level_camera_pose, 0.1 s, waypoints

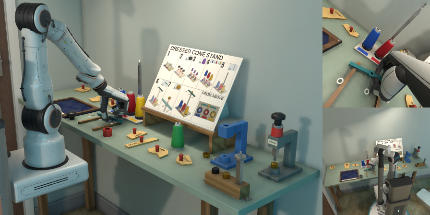R -215 684 1986, 0 100 -1, 77 0 64, 0, tips 25 51 153, 28 78 156, 9 62 98, -14 57 88, -30 56 79. Base. Camera 1490, 0 30 96, 100 0 0
R446671746500600499577500564000t500500500i500500500m500500500r500500500l500500500 B500500500

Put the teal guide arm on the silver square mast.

R446671746502600499577500564000t502512494i501488493m500500496r499500496l500501497
